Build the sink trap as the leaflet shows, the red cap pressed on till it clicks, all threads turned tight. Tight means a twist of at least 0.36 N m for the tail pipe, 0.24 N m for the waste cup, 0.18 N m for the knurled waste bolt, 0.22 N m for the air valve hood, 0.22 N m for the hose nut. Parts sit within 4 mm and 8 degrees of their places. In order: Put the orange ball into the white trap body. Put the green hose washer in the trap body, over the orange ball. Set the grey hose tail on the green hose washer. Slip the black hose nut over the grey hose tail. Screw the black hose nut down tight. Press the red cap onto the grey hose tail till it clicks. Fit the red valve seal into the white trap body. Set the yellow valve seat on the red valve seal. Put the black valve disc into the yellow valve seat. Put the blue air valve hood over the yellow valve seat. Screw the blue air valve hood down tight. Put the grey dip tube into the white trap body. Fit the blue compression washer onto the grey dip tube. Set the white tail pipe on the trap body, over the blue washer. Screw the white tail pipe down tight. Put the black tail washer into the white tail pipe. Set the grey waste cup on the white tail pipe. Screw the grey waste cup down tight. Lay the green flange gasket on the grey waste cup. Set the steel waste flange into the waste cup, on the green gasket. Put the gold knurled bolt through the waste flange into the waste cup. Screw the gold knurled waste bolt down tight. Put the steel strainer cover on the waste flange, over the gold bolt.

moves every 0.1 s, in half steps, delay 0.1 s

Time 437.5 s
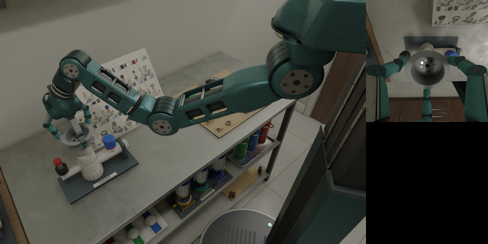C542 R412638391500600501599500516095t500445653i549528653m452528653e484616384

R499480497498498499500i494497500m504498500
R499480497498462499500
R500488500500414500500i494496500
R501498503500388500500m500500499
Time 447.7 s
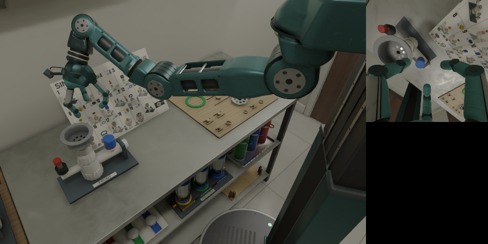C542 R420629415500600500555500584066t500453652i533519646m467519645e483600404

R538506580502536501500t500511488i490494493m510494494
R541512577502536501500t500512489i492495498m508495498
R543516574501536498500t500509493i495497499
R545522568501536498500t500507497
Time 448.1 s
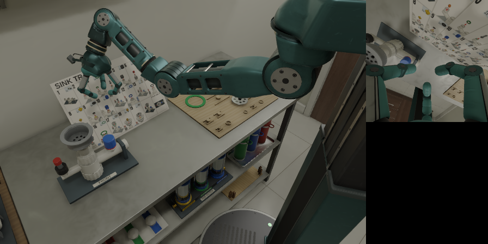C542 R429630433500600500575500566038t500469638i522513637m478513637e489605413

R546528564501538498500t500504499
R548532558502536501500t500504500
R550536557502536501500t500494502i497498498m503498498
R554538554501536498500t500502500i499500500m501500500
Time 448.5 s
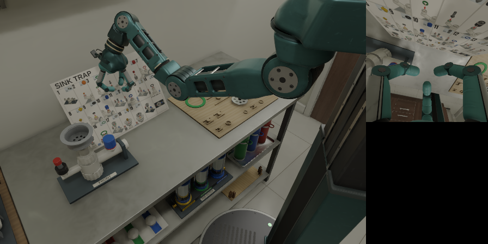C542 R439637446501600500590499543032t500475637i521512636m480512637e497612418

R554538552501536498500
R553540550501536498500m499501501
R556542546501536498500
R557542544500536500500
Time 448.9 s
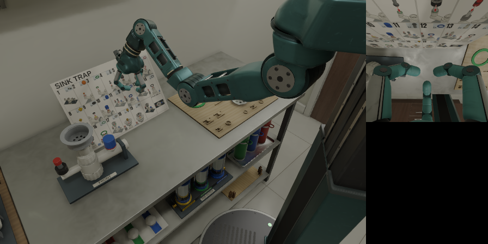C542 R450645457502600500598498517030t500476637i520511636m480511636e506620421

R559542545502536501500
R559542545501538498500
R559542545501538498500
R561544546501536498500
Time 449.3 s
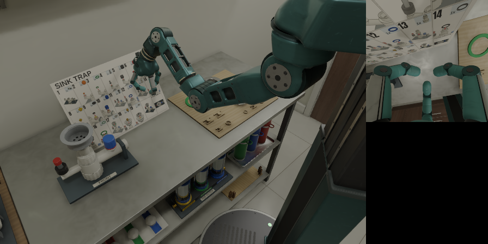C542 R463654467502600499599498490030t500476636i520512636m480511637e515628421

R564546547501536498500
R566546548501536498500
R566546548500536500500
R570550549502536501500
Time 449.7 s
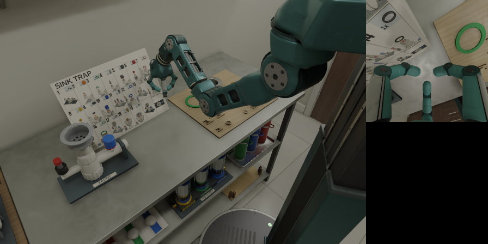C542 R477664477503600499593497463030t500476636i520512636m480511637e523633421

R572554550503536499500
R569554546501532498500
R563554544500528500500
R549550536500520500500
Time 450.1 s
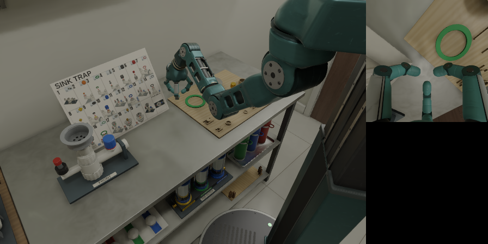C542 R492675487502600498581497441030t500476636i520512636m480511637e531637422

R538544525501512498500
R523536514
R509528505
R502516501502500501500
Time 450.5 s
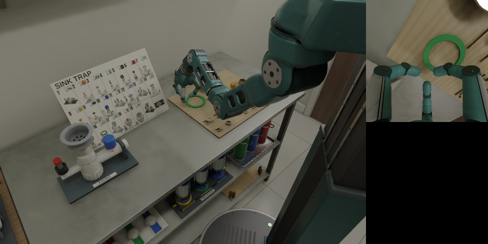C542 R499684492503600498576496435030t500476636i520512636m480511637e535638422

hold
hold
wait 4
R500498500
hold
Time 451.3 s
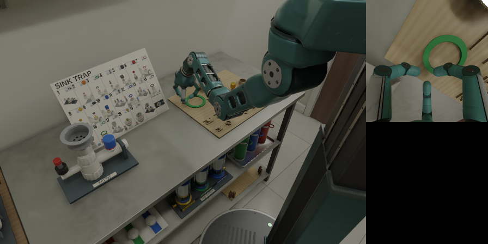C542 R499685492502600499576497435030t500476636i520512636m480511637e536638422

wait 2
R502508501501498503500
R504518499503496505500
R503524499
R501524498
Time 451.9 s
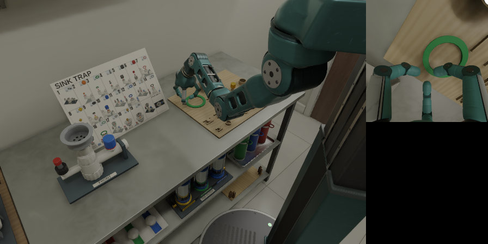C542 R499687493501600499577499436030t500476636i520512636m480511637e537639421

R500522500500498500500
R500520500
R500516500
R501512498
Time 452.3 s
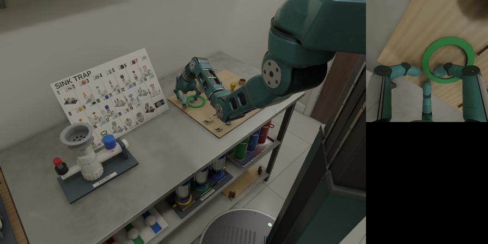C542 R499692493500600500578499437030t500476636i520512636m480511637e537640421

hold
hold
Rt500504500i496498500m504498500
hold
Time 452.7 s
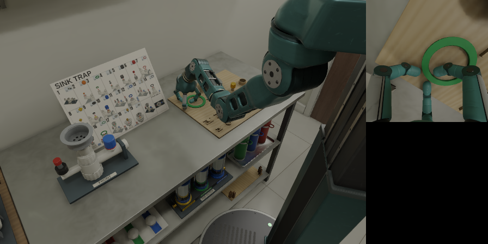C542 R499693493500600500578500437030t500477636i520511636m480511636e537640420

Rt500504500i496498500m504498500
Rt500504500i496498500m504498500
Ri496498500m504498500
Rt500503500i496498500m504498500
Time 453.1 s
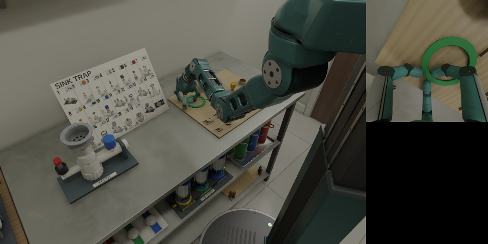C542 R499693493500600500578500437020t500482636i515509636m485509636e537640420

Rt500504500i496498500m504498500
Ri496498500m504498500
Rt500501500i501500500m499500500
Rt500500499i497498498m503499498
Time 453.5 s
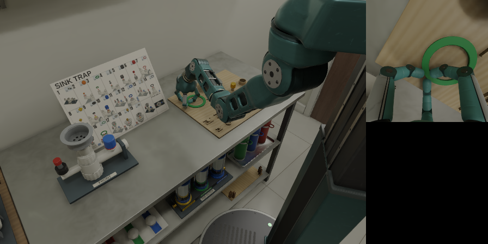C542 R499693493500600500578500437014t500485636i513508637m487508636e537640420

Rt500502497i495497496m505497496
hold
hold
Rt500502499
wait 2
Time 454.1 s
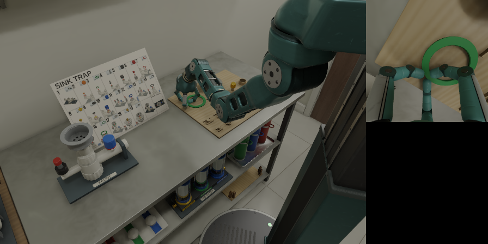C542 R499693493500600500578500437014t500485635i513508636m487508636e537640420

R497496497
R492488491500498500500
R483480482500496500500i494497497
R474476470500492500500
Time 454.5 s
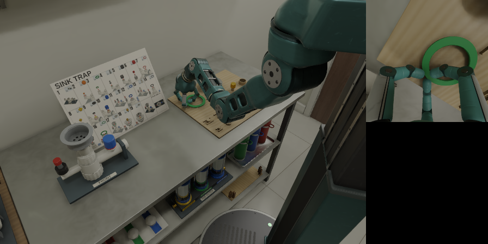C542 R498691491500600500578500438014t500485635i513508636m487507636e537640420

R464472456500488500500i494497496
R453468444500486500500
R445462437500484500500
R439456431500480500500
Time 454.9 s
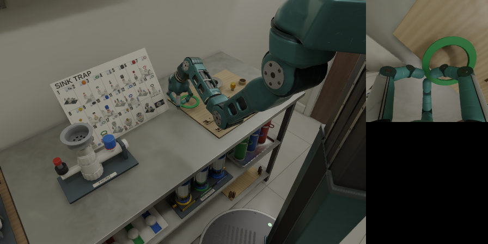C542 R490685481500600500584500445014t500485635i513508636m487507636e535643415

R438454426498478499500
R439452425498478499500
R436452426499480502500m505498497
R436450426499478502500m505498497
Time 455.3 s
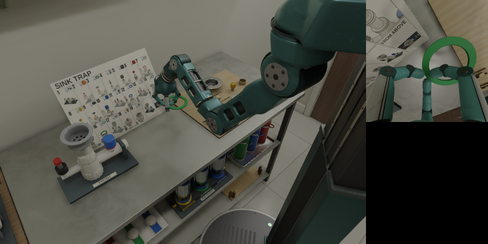C542 R477675466500600500591500459014t500485635i513508636m487507636e529644410

R438448426498478499500m505498497
R440446429498478499500m505498497
R440444429498480499500i494497496m505498497
R443442430500480500500i494497496m505498497
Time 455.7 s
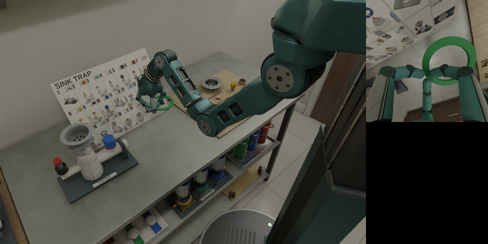C542 R463664450500600500597500474014t500485635i513508636m487507636e522642407

R445440431500480500500m505498497
R443438430497480501500m505498497
R443438430497480501500m505498497
R444438428500480500500m505498497
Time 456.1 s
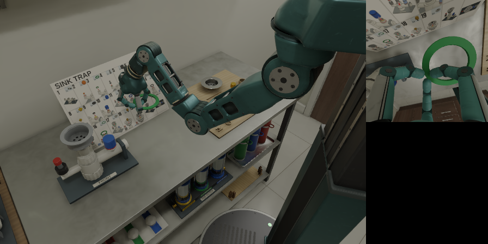C542 R451651435500600500599500489014t500485635i513508636m487507636e511637404

R445442426500480500500m505498497
R443448424498480499500m505498497
R442456421498478499500i493497495m505498497
R441466419500478500500i493497495m505498497
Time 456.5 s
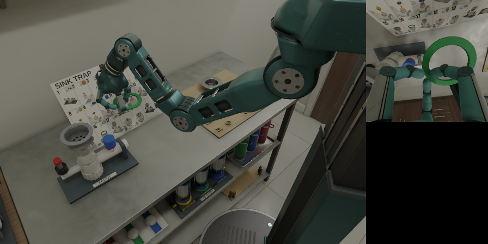C542 R439639419500600500600500504014t500485635i513508636m487507636e500629400

R440478416499478502500t500501500i493497495m505498497
R436486413499478502500i493497495m505498497
R436494413500480500500i493497495m506498497
R438500414500480500500i493497495m505498497
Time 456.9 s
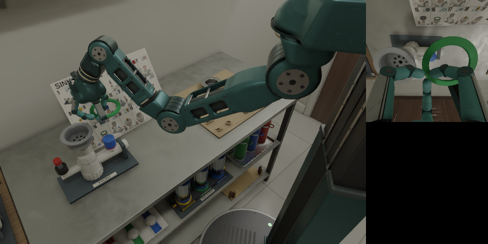C542 R426634400500600500598500520014t500485636i513508636m487507636e490622392

R442506421499482502500i493497495m505499497
R450508430499486502500i493497495m505499497
R460510444499488502500i493497495m506499497
R469510456499490502500i493497495m506499497
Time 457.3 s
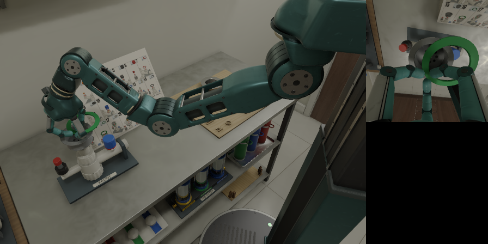C542 R414636384501600500595499532014t500485636i513508636m487507636e484616383

R482514473i493497495m506499497
R491516489i493497495m506499497
R498512499i493497495m506499497
Ri493497495m506499497
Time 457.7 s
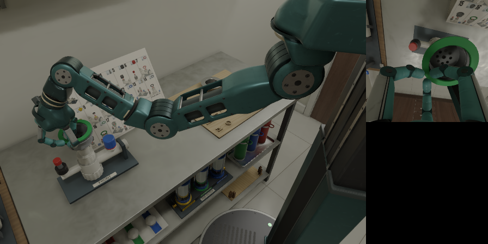C542 R410639379500600500594500535014t500485636i513508636m487507636e483615379

Ri493497495m506499497
Ri493497495m506499497
Ri493497495m506499497
Ri493497495m506499497
Ri493497495m506499496
Ri493497495m506499496
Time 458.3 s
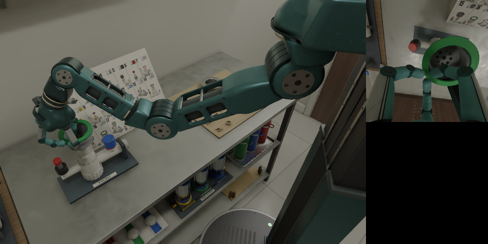C542 R410639379500600500594500535014t500485636i513508636m487507636e483615379

Ri493497495m506499496
Ri493497495m506499497
Ri493497495m506499497
Ri493497495m506499497
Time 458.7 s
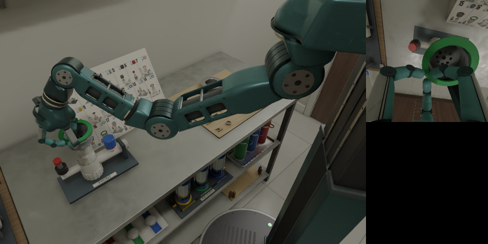C542 R410639379500600500594500535014t500485636i513508636m487507636e483615379

R503500499m506499497
R503502499m506499497
R503506499m506499497
R500506500i493497495m506499496
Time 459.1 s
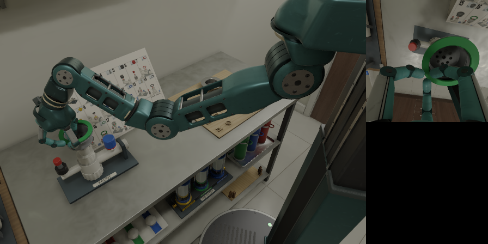C542 R411639379500600500594500535014t500485636i513508636m487507636e483616379

R500504500i493497495m506499496
Ri493497495m506499497
Ri493497495m506499497
Ri493497495m506499497
Ri493497495m506499497
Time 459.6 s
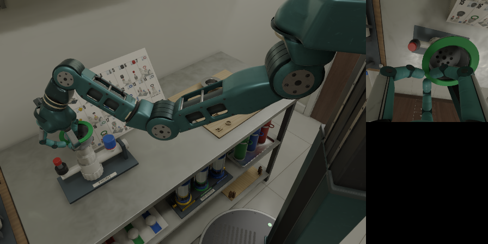C542 R411640379500600500594500535014t500485636i513508636m487507636e484616379

Ri495498497m504499498
Rt500501500i498499499m502500499
Rt500499500i501500500m499500500
Rt500498500i501501500m499501500
Rt500497500i502501500m498501500
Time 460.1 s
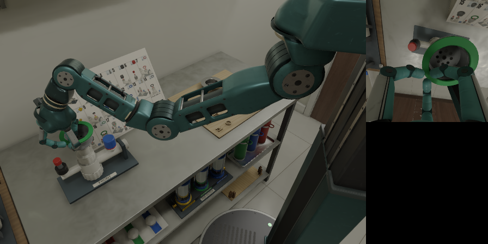C542 R411640379500600500594500535014t500485636i514508636m487507636e484616379

Rt500497500i503502500m497502500
Rt500497500i504502500m497502500
hold
R500500500m498501500
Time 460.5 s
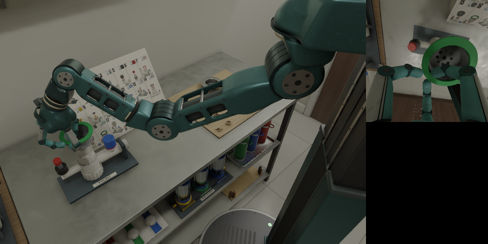C542 R411640379500600500594500535021t500481636i516509636m484509636e484616379

hold
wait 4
R505484510t500494501i505503501m495503501
R513470523500504500500t500488502i510505501m490506501
R526468547502510501500t500485505i513508507m486508507
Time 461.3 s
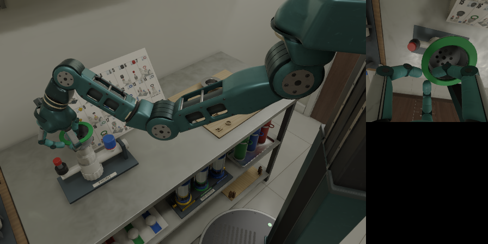C542 R411639380500600500594500535026t500479636i519511636m482511636e484616380

R539476566501514498500t500485512i512507512m488507512
R548480582501518498500t500483514i512507512m488507512
R554482590500522500500t500482510i516509509m484509509
R559486594500524500500t500481504i517510505m483510505
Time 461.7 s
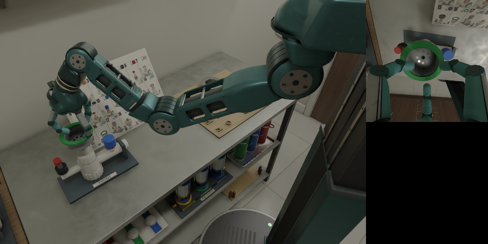C542 R419633393500600500597500526064t500459648i534520648m465520648e486617387

R560490592501524498500t500482501i518510502m482510502
R562494591501526498500t500486499i514508500m486508500
R564500591501526498500t500491500
R565504589500526500500t500496500
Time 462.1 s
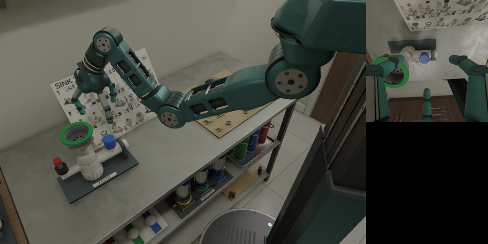C542 R432631413500600500600500507111t500436653i555532653m445532653e491621397

R567510588500526500500
R569516584501528498500
R570522581501528498500
R571528579501528498500
